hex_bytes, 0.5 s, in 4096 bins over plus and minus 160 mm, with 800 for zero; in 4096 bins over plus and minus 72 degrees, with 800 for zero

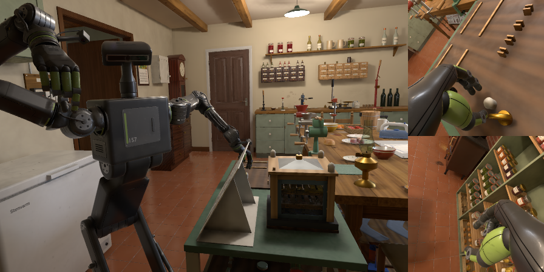R -300 26 610, 0 100 0, 71 0 -70, 22, tips 15 21 124, 15 72 125, 6 43 74, -10 40 66, -21 39 60. L 213 444 1480, 0 100 0, -69 0 -72, 36, tips 15 -22 124, 24 -73 126, 6 -73 126, -10 -40 66, -21 -39 59. Base. Camera 514, -1 17 99, 100 4 0

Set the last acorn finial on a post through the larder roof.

800800800800800800C688008008008008008008008008008008008008008008008147FB80F8008008009F5800800800800800800800800800800800800800800800800800800
